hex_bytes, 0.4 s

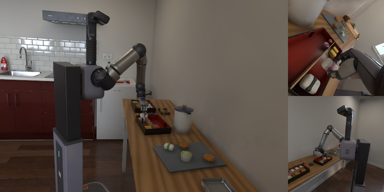R 32 466 1346, 0 100 -1, 28 -1 -96, 17, tips 13 18 104, 12 59 105, 5 36 59, -8 35 51. Base. Camera 557, 2 25 97, 100 -7 0

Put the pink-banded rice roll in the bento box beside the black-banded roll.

80C80189A800800800F90800800800800800800800800800800800800800800800
